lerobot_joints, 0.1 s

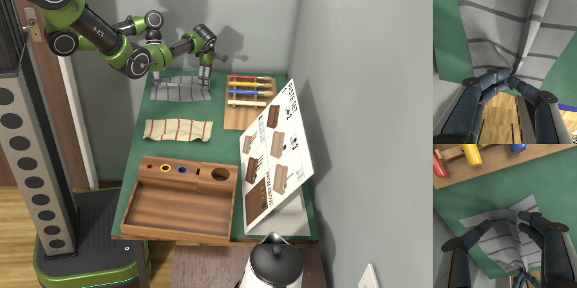R joints -38 30 56 22 -52 144, 548 192 51, -1 -1 -100, -41 -91 1, 44, tips 0 -31 145, 12 30 146, -12 30 147. L joints 17 -15 110 38 -107 77, 352 238 35, 1 2 -100, -6 -100 -2, 0, tips 0 13 143, 12 -1 143, -12 0 145. Torso joints 718. Base. Camera 270 -1229 1017, 17 72 -67, 98 -20 3
{"right_j1.pos": -38.5, "right_j2.pos": 30.4, "right_j3.pos": 55.9, "right_j4.pos": 22.0, "right_j5.pos": -52.3, "right_j6.pos": 144.3, "right_grip.pos": 35, "right_thumb_x.pos": 0.0, "right_thumb_y.pos": -31.1, "right_thumb_z.pos": 145.4, "right_index_x.pos": 11.5, "right_index_y.pos": 30.0, "right_index_z.pos": 146.5, "right_middle_x.pos": -11.5, "right_middle_y.pos": 29.8, "right_middle_z.pos": 146.7, "left_j1.pos": 17.0, "left_j2.pos": -14.7, "left_j3.pos": 109.8, "left_j4.pos": 38.1, "left_j5.pos": -106.6, "left_j6.pos": 76.7, "left_grip.pos": 0, "left_thumb_x.pos": 0.0, "left_thumb_y.pos": 12.6, "left_thumb_z.pos": 142.7, "left_index_x.pos": 11.5, "left_index_y.pos": -0.7, "left_index_z.pos": 143.3, "left_middle_x.pos": -11.5, "left_middle_y.pos": -0.1, "left_middle_z.pos": 145.1, "t1.pos": 718.5, "forward.pos": 0.0, "left.pos": 0.0, "turn_left.pos": 0.0}

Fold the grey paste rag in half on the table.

{"right_j1.pos": -38.7, "right_j2.pos": 28.7, "right_j3.pos": 54.9, "right_j4.pos": 22.5, "right_j5.pos": -49.6, "right_j6.pos": 143.2, "right_grip.pos": 35, "right_thumb_x.pos": 0.0, "right_thumb_y.pos": -30.6, "right_thumb_z.pos": 145.4, "right_index_x.pos": 11.5, "right_index_y.pos": 30.3, "right_index_z.pos": 146.5, "right_middle_x.pos": -11.5, "right_middle_y.pos": 30.2, "right_middle_z.pos": 146.8, "left_j1.pos": 17.0, "left_j2.pos": -14.7, "left_j3.pos": 109.8, "left_j4.pos": 38.1, "left_j5.pos": -106.6, "left_j6.pos": 76.7, "left_grip.pos": 0, "left_thumb_x.pos": 0.0, "left_thumb_y.pos": -4.3, "left_thumb_z.pos": 134.7, "left_index_x.pos": 11.5, "left_index_y.pos": 8.6, "left_index_z.pos": 138.2, "left_middle_x.pos": -11.5, "left_middle_y.pos": 14.8, "left_middle_z.pos": 137.6, "t1.pos": 718.5, "forward.pos": 0.0, "left.pos": 0.0, "turn_left.pos": 0.0}
